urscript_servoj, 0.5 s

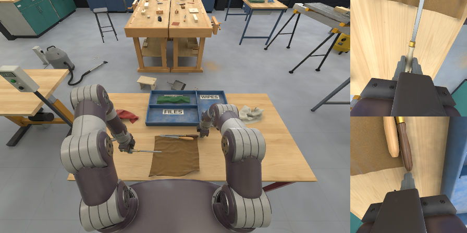R joints 0 56 44 50 0 29 -90, 511 -189 824, 1 0 -100, 100 0 1, 0. L joints 15 41 29 104 -1 5 -107, 376 274 888, 0 0 -100, -100 5 0, 19. Torso joints 814. Base. Head 0 52. Camera 19 0 1683, 61 0 -79, 0 -100 0
servoj([0.0021, 0.9708, 0.7701, 0.8779, 0.0066, 0.5144, -1.5768]) # right
rq_move(255) # right
servoj([0.2649, 0.7167, 0.5097, 1.8214, -0.0155, 0.0930, -1.8734]) # left
rq_move(203) # left
set_torso([0.814])
set_base([0.000, 0.000, 0.0000])
set_head([-0.0004, 0.9086])

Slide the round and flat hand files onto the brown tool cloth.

servoj([-0.0546, 0.9883, 0.7651, 0.8688, 0.0023, 0.5060, -1.5166]) # right
servoj([0.2649, 0.7165, 0.5092, 1.8214, -0.0148, 0.0942, -1.8740]) # left
rq_move(221) # left
